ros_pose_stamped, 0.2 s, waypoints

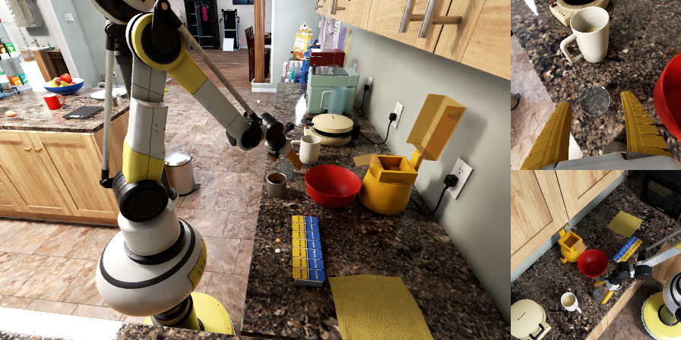R 425 409 71, 27 49 -83, 87 -48 0, 92. Camera 400 -488 627, -10 83 -55, 99 11 -1
pose: {position: {x: 0.4253, y: 0.4090, z: 0.0708}, orientation: {x: -0.825, y: -0.485, z: -0.248, w: 0.149}}
gripper: {position: 0.0918}

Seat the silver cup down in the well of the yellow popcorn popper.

pose: {position: {x: 0.4099, y: 0.3851, z: 0.1068}, orientation: {x: -0.840, y: -0.455, z: -0.259, w: 0.142}}
gripper: {position: 0.1059}
